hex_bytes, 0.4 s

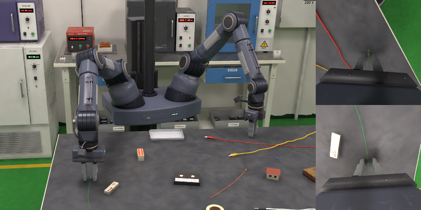R -233 815 1306, 0 100 0, -100 0 0, 24. L 443 812 1696, 0 100 0, 58 0 81, 24. Base. Camera 829, 1 37 93, 100 -2 0

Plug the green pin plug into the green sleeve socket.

80180983A800800800C857FA804846800800800C91800800800
